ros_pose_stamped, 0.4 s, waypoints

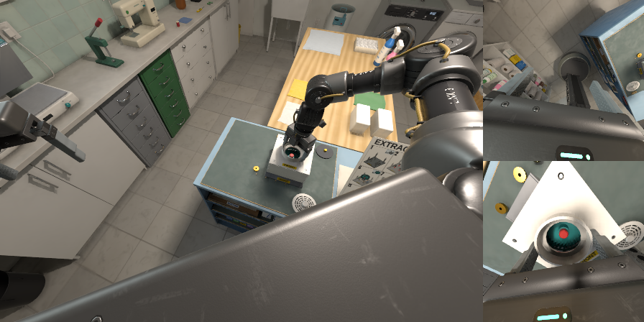R 449 -387 127, -1 0 -100, -96 -28 0, 96. L 411 280 453, 0 0 -100, 0 -100 0, 110. Base. Head -20 58. Camera 115 -24 743, 50 -18 -85, -34 -94 0
right_pose: {position: {x: 0.4490, y: -0.3870, z: 0.1272}, orientation: {x: 0.799, y: -0.602, z: -0.003, w: 0.001}}
right_gripper: {position: 0.0958}
left_pose: {position: {x: 0.4109, y: 0.2797, z: 0.4526}, orientation: {x: 1.000, y: 0.000, z: 0.000, w: 0.000}}
left_gripper: {position: 0.1100}
base: {forward: 0.0000, left: 0.0000, turn_left: 0.000}
head: {pan: -0.347, tilt: 1.012}

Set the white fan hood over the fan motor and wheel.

right_pose: {position: {x: 0.4494, y: -0.3872, z: 0.1244}, orientation: {x: 0.799, y: -0.602, z: -0.002, w: 0.001}}
right_gripper: {position: 0.0859}
left_pose: {position: {x: 0.4106, y: 0.2800, z: 0.4526}, orientation: {x: 1.000, y: 0.000, z: 0.000, w: 0.000}}
head: {pan: -0.345, tilt: 1.012}
